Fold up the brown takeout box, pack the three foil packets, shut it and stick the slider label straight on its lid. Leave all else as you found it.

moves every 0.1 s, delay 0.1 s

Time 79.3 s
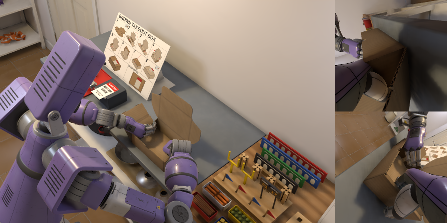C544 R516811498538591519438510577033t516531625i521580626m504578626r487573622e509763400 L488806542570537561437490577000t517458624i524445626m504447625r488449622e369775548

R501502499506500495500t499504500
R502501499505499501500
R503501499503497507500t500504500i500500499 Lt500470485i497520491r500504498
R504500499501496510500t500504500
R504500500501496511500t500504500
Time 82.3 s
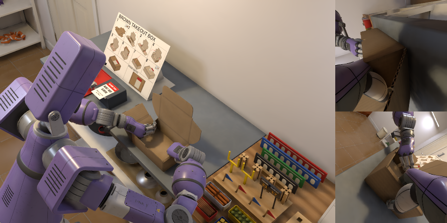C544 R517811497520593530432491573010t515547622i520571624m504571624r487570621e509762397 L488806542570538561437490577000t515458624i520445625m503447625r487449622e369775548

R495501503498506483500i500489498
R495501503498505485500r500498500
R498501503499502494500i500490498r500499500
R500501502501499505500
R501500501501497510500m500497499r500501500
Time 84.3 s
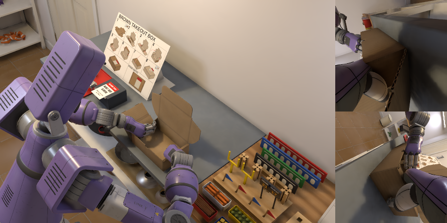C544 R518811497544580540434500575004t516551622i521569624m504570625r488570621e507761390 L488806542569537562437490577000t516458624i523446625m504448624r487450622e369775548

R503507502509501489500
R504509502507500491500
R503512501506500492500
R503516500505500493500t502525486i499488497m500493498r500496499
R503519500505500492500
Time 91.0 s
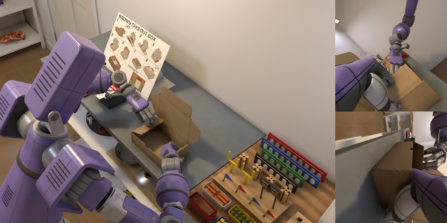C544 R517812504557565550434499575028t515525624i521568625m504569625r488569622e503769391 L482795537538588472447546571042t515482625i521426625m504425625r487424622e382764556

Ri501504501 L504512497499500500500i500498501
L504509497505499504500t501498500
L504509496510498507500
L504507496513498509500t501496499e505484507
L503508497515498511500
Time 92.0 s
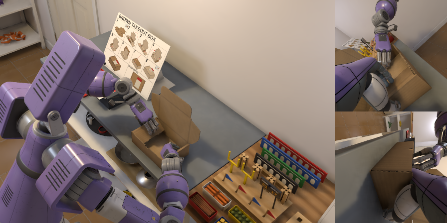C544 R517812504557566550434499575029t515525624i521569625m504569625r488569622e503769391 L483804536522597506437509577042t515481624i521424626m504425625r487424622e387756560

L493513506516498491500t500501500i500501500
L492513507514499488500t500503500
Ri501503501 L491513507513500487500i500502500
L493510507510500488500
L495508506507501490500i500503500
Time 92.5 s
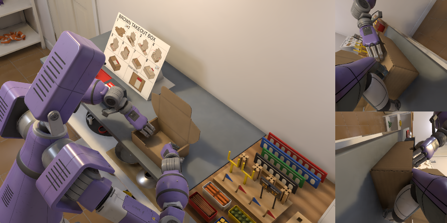C544 R518812504557565550435499576029t515525624i521569625m504569625r488569622e503769391 L479809539539586534435499576042t515481624i521423625m503425625r487424622e375758559

L496506506504500495500m501501500
L497505506502500499500i500506500
Ri501503501 Li501508501
L499505505i501509500
L499505505501499502500t500498501i500503500m500501500r500503500
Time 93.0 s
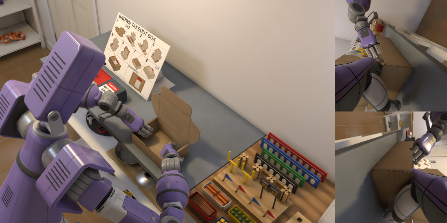C544 R518812504557566550435499576029t515525624i521569625m504569625r488569622e503769391 L479810540546581537436502577045t515481624i521420626m504423626r487424622e372758558

Ri501503501 L501505505499498506500t500496500i500501499r500505500
L503504505498498510500t500496500i500500499r500506500
L505503504497497512500t500496500r500501500
L506503504496497513500t500497500
Ri502503501 L506503503496497513500t500497500
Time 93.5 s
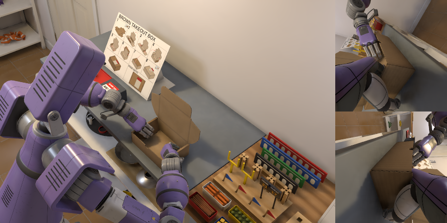C544 R517812504557566550434499576029t515525624i521569625m504569625r488569622e503769391 L480810540536586536434497575042t515477624i521419625m504422626r487427622e377758559

L506501503496498512500t500497500
L504501502497498507500t500497500
L501501502499499502500t500497500
L500502502503499498500t499497500e497498501
L499502502505500495500t499497500
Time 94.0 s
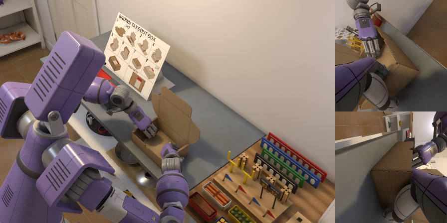C544 R517812504557565550434499575029t515525624i521569626m504569625r488569622e503769391 L481811540522592532433491573037t516473624i521420625m504423626r487427622e384757559

L499502501506500493500t500497500
L499502502505500493500t500497500
L499501503499501496500
L499501504493503499500t500498500
L500500504490504499500t500498500
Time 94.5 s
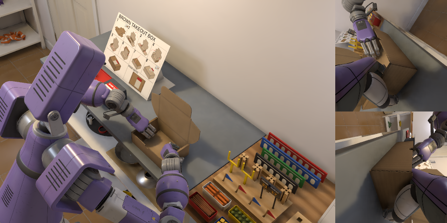C544 R517812504557565550434499575029t515525624i521569626m504569625r488569622e503769391 L481811540531587537432493573034t515469624i521419625m504422626r487426622e380758559

L500500504489504499500t500498500i500501500
Ri501504500 L500500505488504500500t500497500
L500500504489504500500
L500500503493502500500t500497500
hold
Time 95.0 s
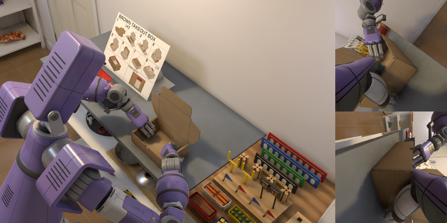C544 R517812504557565550434499575029t515525624i521569625m504569625r488569622e503769391 L480811541533593518438508578030t515465624i521419625m504422626r487426622e379757560

Ri501503501 Lt500498500
Lt500497500
hold
L501501501502499500500t500497500
Ri501503501 L501501500508497500500
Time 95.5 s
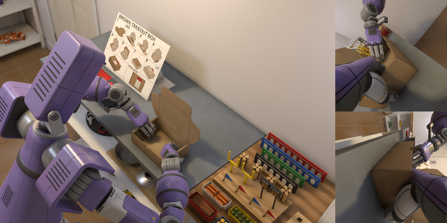C544 R517812504557566550434499576029t515525624i521569625m504569625r488569622e503769391 L480811541533593515438509578026t516461624i521419625m504422626r487425622e379757560

L501501499513495500500t499497500
L501502498516494500500t500495498i500504500m500503499
L502502498514495501500t502483492i499512499m500507498r501504499
L501502500504498501500t504473485i499519497m500511497r501506499e503498501
L501501503494502500500t504470484i499519497r500504499
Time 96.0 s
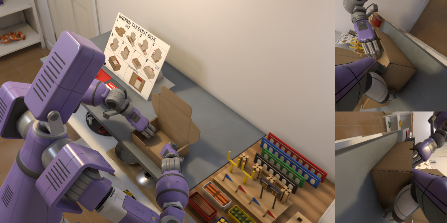C544 R517812504557566550434499575029t515525624i521569625m504569625r488569622e503769391 L481811540531587538432493573023t515460624i521421625m504424625r487427622e380757560

L500500504489504500500r500502500
L501500503488504501500
L502500503488504501500m501508498r500504499
L502499501489503500500t504475487i500514497m501508499r500506499
L502499499493502499500r500506499
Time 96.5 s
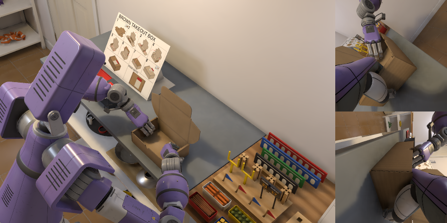C544 R517812505557566550434499575028t515525624i521568625m504569625r488569622e503769391 L480811542532593518437507578011t516454622i520428625m504428624r487429621e380755560

Lt503476487m500506499
L503499498t503475487i500510497r501505499
Lm500505499
hold
Ri502505501 Li500508498r500505499
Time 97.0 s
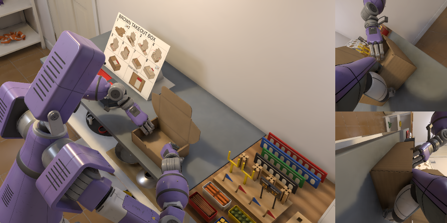C544 R517812505557565550434499575028t515525624i521568625m504569625r488569622e503768390 L480811542533593514438510578004t515452621i521433624m504432624r488432621e379755560

L503499496501500500500
L503500497504499498500
L503500497507499495500r500504499
L502501497511498492500
L502501497513497491500r500503499
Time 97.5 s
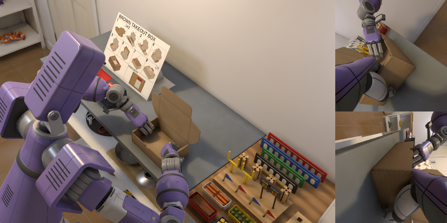C544 R517812504557565550434499575028t515525624i521568625m504569625r488569622e503769391 L480811542536591522437506578004t516452622i521433624m504432624r487432621e378755560

L502501498514497490500t504477488
Ri502505501 L502502498514498490500m500505498r500504499
L503504500512499489500r500505498
L504507500510500490500
Ri501506501 L503509501508500492500t503478488
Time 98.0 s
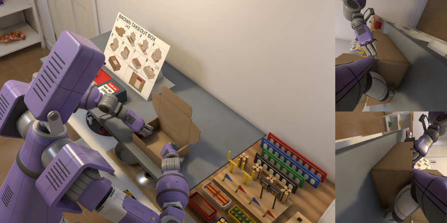C544 R518812504557565550435499576028t515525624i521568625m504569625r488569622e503769391 L480811542551574543435500576005t517451622i521432624m504432625r487432621e372759558

L503513501506500493500r501505499
L502517501506500493500t502475486i499510498m500505498r501503500
L502519501506501494500
L501519501506502495500r500501500
L501518502505502495500i499509497r500500499
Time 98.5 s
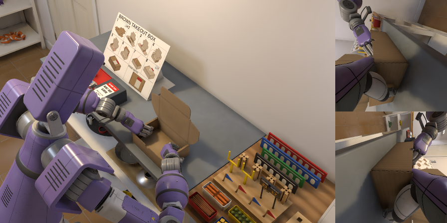C544 R517812504557565550435500576029t515525624i521569625m504569625r488569622e503769391 L481811542554570547434500575005t517453622i521434624m504433624r488432622e370762556

Lr500499500
Ri502506501 L502518502r500501500
Lr500504499
Lr500503499
L502517502t502481491i500506498m500503499r500501500
L501513502t500494498i500502500m500501500r500499500
R501509500 L501509501506503495500t500501500i500499500m500499500
R503499498500501498500 L500505501t500501500i500498500m500498500r500498500
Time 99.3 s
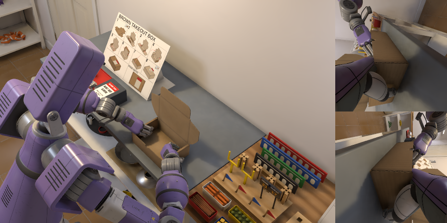C544 R517812504557566550435499576029t515525624i521569625m504569625r488569622e503769391 L481812542553571546434501575006t516454623i521434624m504433624r488432621e370762557

R503487496500502500500 L500501501505503494500t500501499i500498500m500497500r500497500
R501474494497501504500 Lt500501499i500497500m500497500r500496500
R497467493492500509500i499497500 L499502501t499508500i500494501m500494501r500494500
R495466492489500512500i498495499 Lt499518501i500493501m500496501r500497500
R494467492489501514500 L500504501i500496501m500498501r500500501
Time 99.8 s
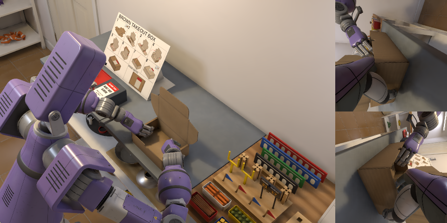C544 R518803502553572544436500577031t515525624i522574626m504569625r488569622e506763390 L481810542557568547436501577014t517458623i521430624m504429624r488427621e369762556

R494467496493505515500 L503504501m500501500r500503500
R495470501498509515500i500499500 L506504500t499505501i500502500m500503500r500504500
R496472504501512515500 L509503501502500499500i500503500m500504500
R498474505503513514500 L510503501502500498500i500504500m500504500r500502500
R498474505503513514500 L510503501502500498500i500504500
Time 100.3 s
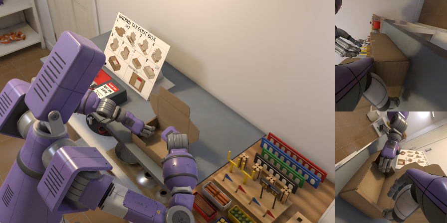C544 R514785500534588532448489585029t515525624i521569625m504569625r488569622e511756393 L484811542558566548436500577032t515475624i521428625m504430625r488430622e371764556

R497474505503513514500 L508503499
R497474506503514514500 L506505499
R498475505503514513500 L504508498
R498474505503514514500 L502511498
R498475505503513514500 L500512499
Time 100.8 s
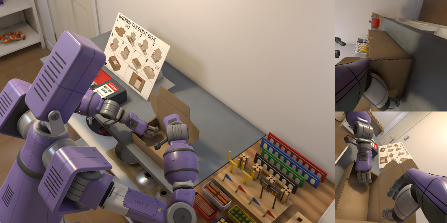C544 R512772503521593531473475593029t515525624i521569626m504569625r488569622e512754395 L487812542559565548436500577030t515476625i521431625m504431625r488430622e374766555

R498476506503513513500 L499512500
R498475505503513513500
R498475505503513513500e504493506 Lt501497499i501499501
R499474506503513514500 Li502499501
R500477508503514513500 Lt502497499i502498501
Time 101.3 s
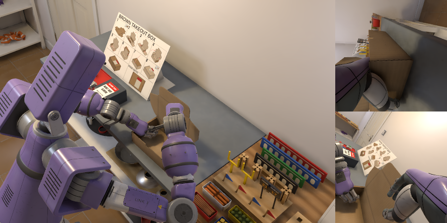C544 R510758505506594534504466594029t515525624i521569626m504569625r488569622e514751399 L487812541559566547436501577031t514477625i520432625m504431625r488430622e374765555

R502479511502515512500 Lt502496500
R505483515501516510500 Li503498501
R507485519501517509500 Li503497501
R508487522500517509500 Lt502495499
R509489522500517508500
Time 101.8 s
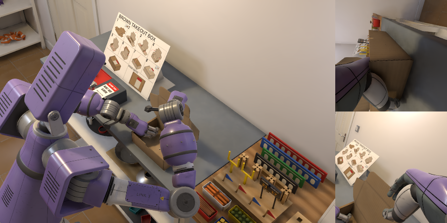C544 R511747511496593537537467587029t515525624i521569626m504569625r488569622e516749409 L487812541559565547436501577030t515477625i520432625m504431625r488430622e374765555

R510489523500518508500
R509489522500517508500 Lt501495499
R509488523499517508500 Lt501494499i503496501
R508493521499516507500
R506506515498512506500
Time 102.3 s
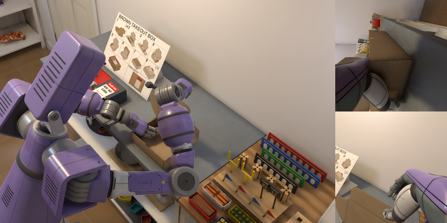C544 R515741523493592538566475571029t515525624i521569626m504569625r488569622e516745425 L487812542559565548436502577030t515477625i521432625m504431625r488430622e374766555

R504517508498506505500 Lt501494499
R503514503499502503500 Lt501494499
hold
Lt501493499
Li502496501
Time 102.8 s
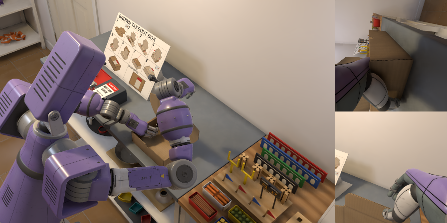C544 R517744527491592537576482563029t515525624i521569626m504569625r488569622e514745431 L487812542559565548436502577030t515476624i521432625m504431625r488430622e374766555

Li502495501
hold
R502501501
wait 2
R501502500i500499500m500499500 Lt500493498
R501507501t500505500i500495500m500495500r499495500
R500512502i500495500
R500515502499499500500t500505500i500494500m500495500r500495500 Li503495500
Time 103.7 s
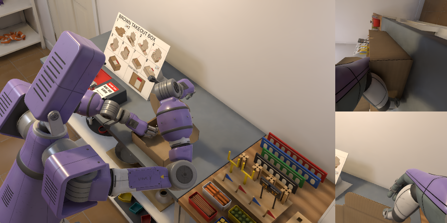C544 R517746527491592537576482563024t515527624i521566626m504566625r487567622e514746430 L487812542559565548436502577030t515476624i521432625m504431625r488430622e374766555

R500516502t500504500i500494500m500495500r500495500 Lt501492499
R500516502500499500500t500504500i500494500m500495500r500495500
R499515502t500504500i500494500m500495500r500495500
R500509501t500504500i500494500m500495500r500494500 Lt500495499i501498501r500505500
R501504501t500504500i500494500m500495500r500494500 Lt500492498i500502500m500502500
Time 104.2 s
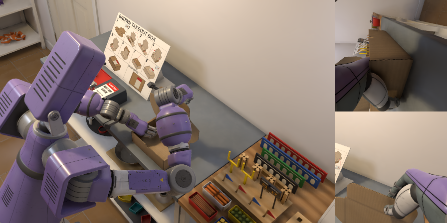C544 R516754528491593537575482564009t515534624i521557626m504559625r487559622e513750429 L487812542559565548436501577029t515475624i521430625m504431625r488430622e374766555

Rt500505500i500494500m500495500r500494500 Lt501490498i500503500
Rt500505500m500495500r500495500 Lt501491498
Rt500503500m500495500 Lt501492499i501501500
Rt500509497i499492497m500498499r500494500 Lt501494499m500499500
R499502499503499497500t502518492i499487494m500497497e501502492 Lt501496499i501500500
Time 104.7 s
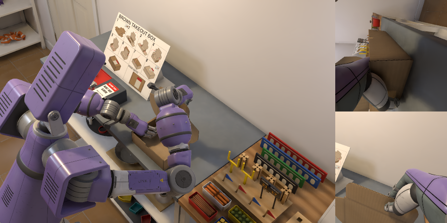C544 R516754528491593537575482564000t515537625i521552626m504552626r487551622e513751429 L487812542558566548436501577029t514476625i520431625m504433625r488435622e374766555

R497503497507500493500t503526488i499484493m500495496r501495498 Lt501497499i501499500
R495504494510500489500r501494497 Lm500499500
R494505494511500487500i496484493
R494507496512500486500t500525489i492484493r501495498 Lt501492499i501501501m500501500
R496509499513500486500 Lt502488498i501503500
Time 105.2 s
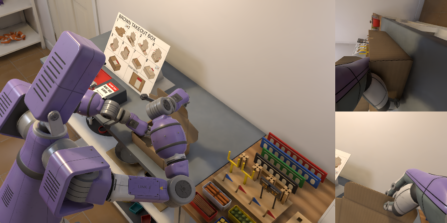C544 R514754525508585552568457559000t518539624i526552626m504551624r486549622e512758420 L487812541558566547436501577030t514477624i520432624m504432625r488435622e374765555

R498512500512500486500t499525489i494482492r502494497 Lt502487497m500502499
R500514500512500486500 Lt502489498
R501517501512500487500e488524483 Lt501492499i501501500m499500500
R502519501513501486500e485527484 Lt501494499i501500500m500499501
R503521502512501486500t502523490i501482492m501494497r501494497 Lt501496499i501499500m500498501
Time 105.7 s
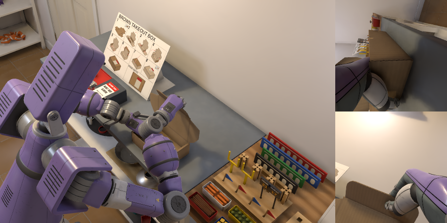C544 R513756525528565570552428546000t516541623i518553626m504553625r487551623e507769411 L487812541558566548436501577029t514476625i520432625m504433625r488435622e374765555

R503523503512501487500 Lt501496499
R504523503512501487500 Lt501497499i501498500
R504523504512500487500 Lt501496500i501499501
R505523505513500487500e469532496 Lt501493499i501500501m500501500
R505523505512500488500 Lt502489498i501502500m500502499
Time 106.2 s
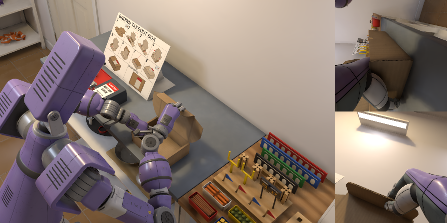C544 R515763526543537582530408526000t517540624i521552626m504553625r486553623e494784407 L487812541558566547436501577030t514476625i519432625m504432625r488435622e374765555

R504522504510501490500t502524489i498484493 Lt502491498m500501499
R504519504507500493500 Lt501493499i501500500
R503514503504500496500 Lt501495499i501499500m500499500
Lt501496499
R502509502
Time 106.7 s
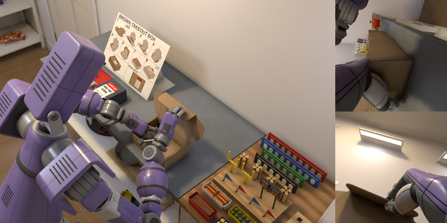C544 R516767527548521585516402515000t516539624i521552626m504554625r486554624e486791408 L487812541558566548436501577029t514476624i520431624m504433624r488435622e374765555

Lt501494499i501500500
Lt502490498i501502500m500501500
R502507502498499504500t502519492i499488496m500495498r502493497 Lt502487498i501504500
R500504500496500507500t501507498i500496499m500498500r501497499
R498500498493500510500t500499500i500501500m500501500r500501500 Lt502488498m500501500
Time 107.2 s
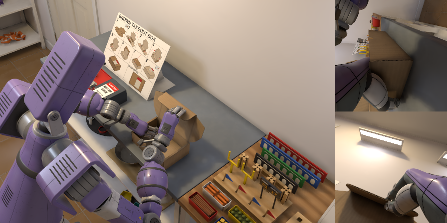C544 R516767527547522585517403516000t516539624i521552626m504554625r486555624e486791408 L487812541558566548436501577028t514476624i519432625m504433624r488435622e374765555

R496495496490500513500t500499500i500504501 Lt502491498i501502500
R495492496488499515500t500499499i500503500m500502499r500501500 Lt501493499i501501500m500499501
R496491497486499516500t500499500i500506501m500502500r500502499 Lt501495499i501500500
R497491497486500515500t500495500i500508499m500506500r500506499 Lt501496499i501499500
R497490498486500515500t500489500i500512497m500511500r500516499 Lt501496499m500499500
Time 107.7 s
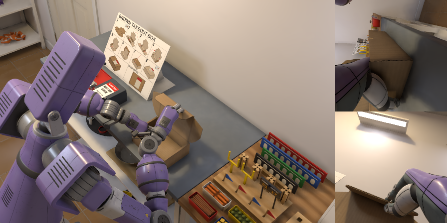C544 R512763524538551577541416535007t516535624i521556627m504558625r486559623e496782407 L487812541558566547436501577029t514476625i519432625m504433625r488435622e374765555

R498489498486500515500t500489500i500518497m500512500r502511498e525471511 Lt501497500m500499500
R498488498487499515500t499493500i500511499m500508500r502508498 Li501498501
R498488497487499515500i500505501r501501499 Li501499501
R498488494487496514500i500499501 Lt501496499
R499488490488492512500r500499500 Lt501497499i501498500
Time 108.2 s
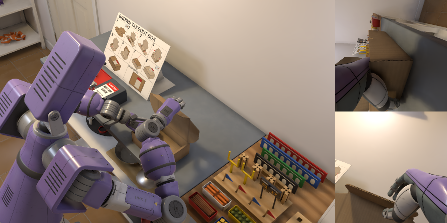C544 R510758522522573564559437552030t515525624i521570625m504569625r487570621e506771412 L487812541558566547436501577030t514477625i519432625m504432625r488435622e374765555

R500488486489488510500
R501488483489486509500
R506494483489485506500 Lt501495500i501499501
R511500483491484503500 Lt501490498i501502500m500501499
R517506482492483500500 Lt502489498m500502499
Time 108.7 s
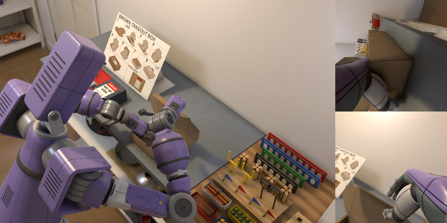C544 R510753513497587550551458575029t515525625i521569625m504569625r487570621e513756405 L487812541558566547436501577030t514476625i519432625m504432625r488435622e374765555

R520509482492483497500 Lt501491498m500501500
R522511483492482496500 Lt501493499i501500500
R521511484493482496500 Lt501495499m500499500
R521512483493483496500 Lt501496499i501499500m500499500
R522514482493482496500
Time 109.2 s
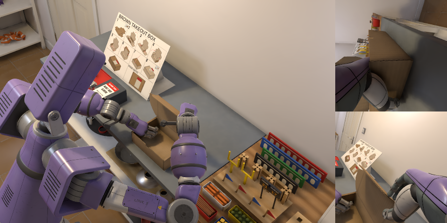C544 R521758502488594533519469593030t515525625i521570625m504569625r487570621e514748394 L487812541558566547436501577029t514476624i519431624m504433625r488435622e374765555

R522519483495482495500i500499500
R524525484498482494500 Lt501492499i501501500m500501500
R526535485501482492500 Lt502488498i501503500
R526542487504483491500 Li501504500m500502500
R527546489505484491500 Li501503500m500501500
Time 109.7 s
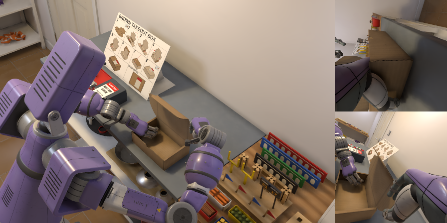C544 R533773493490595528485470594029t515525625i521569625m504569625r487570621e512753394 L487812541558566548436501577028t514475624i519431625m504434625r488435622e374765555

R530543493505485493500 Lt501492498i501502500
R533533510503490498500 Lt501494499i501501500m500499500
R531520527500495503500 Lt501495499i501500500m500498500
R512510534498498504500e505494546 Lt501496499i501499500
R494504530
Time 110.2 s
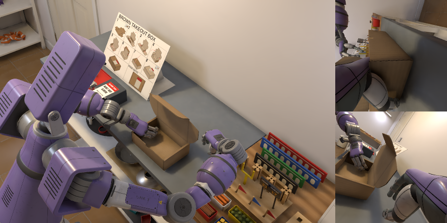C544 R547788497487594531470466589029t515525625i521569625m504569625r487570621e512758408 L487812541558566547436501577029t514476624i519432625m504433625r488435622e374765555

R491500518
Lt501492499i501501500m500501500
Lt501488498i501504500m500502500
Lt502487498
R499501500 Lt501489498i501503500
R491501497 Lt501492498i501502500
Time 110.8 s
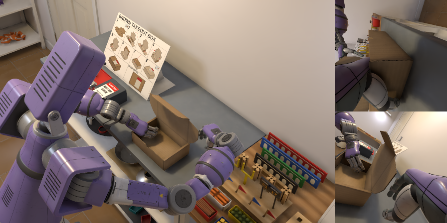C544 R544788504486594530470467590029t515525625i521569625m504569625r487570621e513757414 L487812541558566547436501577028t514476624i519432625m504434625r488435622e374765555

R483500493 Lt501494499i501501500m500499500
R478501488499500498500 Lt501495499i501500500m500498500
R476502485498500497500 Lt501496499i501499500
R475505488497500497500 Lt501497499
R473506493496500498500 Li501499501
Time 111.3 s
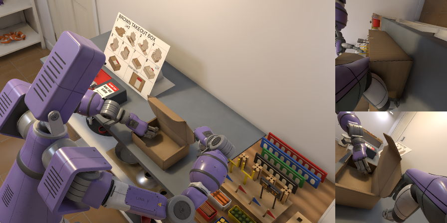C544 R535788499489595529470469590029t515525625i521568625m504569625r487570621e511759403 L487812541558566547436501577029t514476624i520431625m504433625r488435622e374765555

R474505500496503498500 Lt501494499i501501500
R479503506496508499500i501504501 Lt501489498i501503500m500502500
R483502508497513500500e500496491 Lt502487497i501505499
R486502509499517500500i501504501e500496490
R487503510500518500500i501504500 Lt501490498i501504500
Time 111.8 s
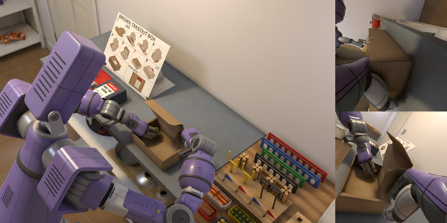C544 R524789498495597524480476595028t515525625i521567625m504569625r487570621e510758396 L487812541559566547437502577028t514475624i519431625m504434625r488435622e374765555

R486504511499518500500m500500501 Lt501492499i501503500
R488504513499518500500m501501501 Lt501493499i502502500m500499500
R491504515499518500500 Lt500494499i502500500
R492504515498518500500 Lt500495499m500498500
R492503516498519499500 Lt500496499i502499500
